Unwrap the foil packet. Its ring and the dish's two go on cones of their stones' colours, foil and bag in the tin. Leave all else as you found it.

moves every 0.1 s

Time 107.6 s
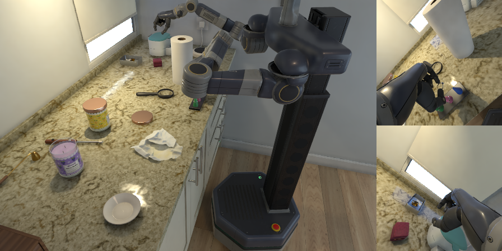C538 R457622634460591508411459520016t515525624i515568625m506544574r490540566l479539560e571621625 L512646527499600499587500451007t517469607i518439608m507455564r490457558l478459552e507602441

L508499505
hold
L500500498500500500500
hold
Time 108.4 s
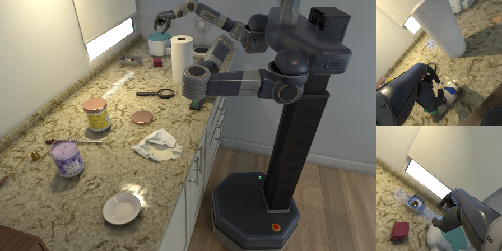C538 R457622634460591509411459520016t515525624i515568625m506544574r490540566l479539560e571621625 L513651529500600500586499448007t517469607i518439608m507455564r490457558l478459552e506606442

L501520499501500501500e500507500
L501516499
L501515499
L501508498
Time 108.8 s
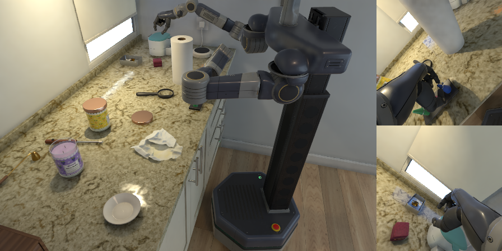C538 R457622634460591509411459520016t515525624i515568625m506544574r490540566l479539560e571621625 L513661529500600500586500448007t517469607i518439608m507455564r490457558l478459552e506610441

L500502498
hold
hold
Lt500497499
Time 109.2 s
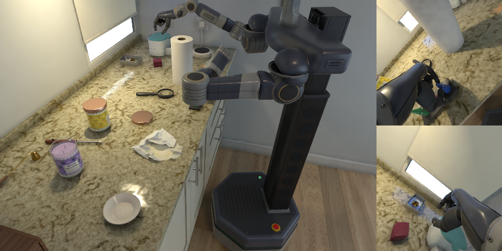C538 R457622634460591509411459520016t515525624i515568625m506544574r490540566l479539560e571621625 L513662528500600500586501448007t518470607i518439608m507455564r490457558l478459552e506610441

Lt500499499i500501499
Lt500501500i500499500
Lt500502500i500497500
Lt500504500i500496500
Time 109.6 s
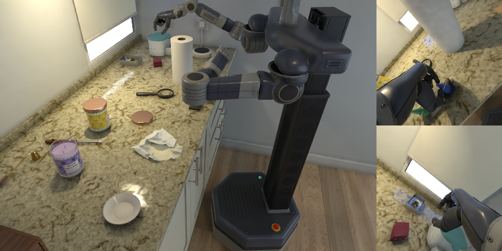C538 R457622634460591509411459520016t515525624i515568625m506544574r490540566l479539560e571621625 L513662528500600500586501448008t518471607i518438608m507455564r490457558l478459552e506610441

Lt499507499i499492500m500501504r500501503l500501502
Lt499505499m500500506r500502504l500501504
Lm500501507r500501502l500501503
Li499498500m500500505r500500502
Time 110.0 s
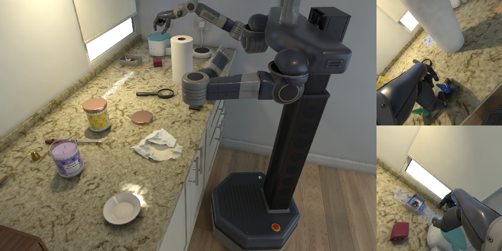C538 R457622634460591509411459520016t515525624i515568625m506544574r490540566l479539560e571621625 L513662528500600500586500448018t517477606i517431608m507456570r490459561l478460555e506610441

Lm500500504r500500502l500500502
L502497499l500500503
L502484499r500500502l500500502
L501470499r500500502l501500502
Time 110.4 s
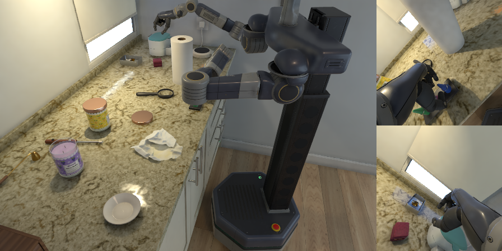C538 R457622634460591509411459520016t515525624i515568625m506544574r490540566l479539560e571621625 L513659528500600500586501448018t517477606i517430608m507456574r490459563l478460558e506609441

L498465493r500500502e502481495
L496465485r500500502e503481486
L494467477l500501501e504486476
L491470471r500501501e506490471
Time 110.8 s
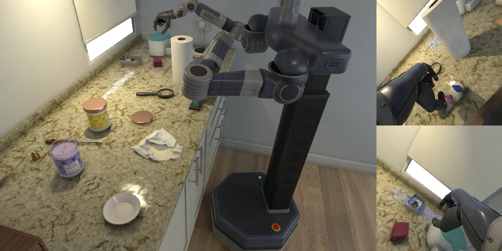C538 R457622634460591508411459520016t515525624i515568625m506544574r490540566l479539560e571621625 L511644523499600501586501448018t517477606i517430608m507456574r490459565l479460559e508601434

L490471469e508491470
L490471470e509492470
L491471470
L492473471
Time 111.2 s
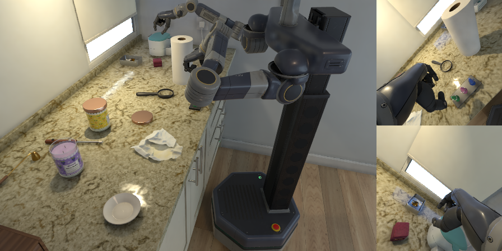C538 R457622634460591509411459520016t515525624i515568625m506544574r490540566l479539560e571621625 L506631509500600501586501448018t517477606i517430608m507456574r490460566l478461560e512598420

L495484482
hold
hold
L501500500
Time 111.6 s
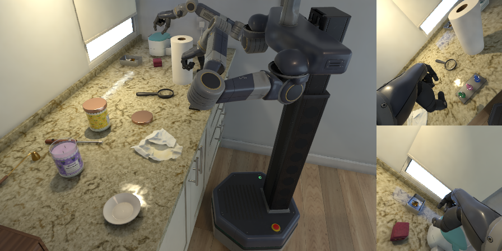C538 R457622634460591509411459520016t515525624i515568625m506544574r490540566l479539560e571621625 L505627505500600500586500448018t517477606i517430608m507456574r490460566l478461560e513598416

hold
hold
hold
hold
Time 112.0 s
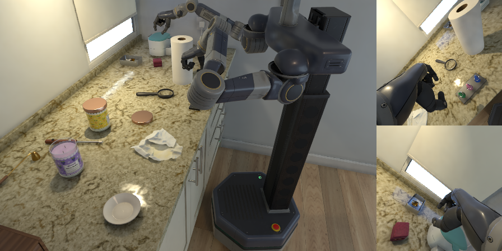C538 R457622634460591509411459520016t515525624i515568625m506544574r490540566l479539560e571621625 L505627505500600500586500448018t517477606i517430608m507456574r490460566l478461560e513598416

hold
hold
hold
hold
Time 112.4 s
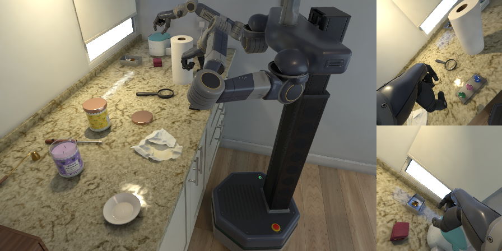C538 R457622634460591509411459520016t515525624i515568625m506544574r490540566l479539560e571621625 L505627505500600500586500448018t517477606i517430608m507456574r490460566l478461560e513598416

hold
hold
hold
hold
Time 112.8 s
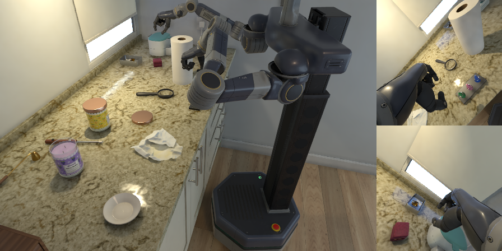C538 R457622634460591509411459520016t515525624i515568625m506544574r490540566l479539560e571621625 L505627505500600500586500448018t517477606i517430608m507456574r490460566l478461560e513598416

done
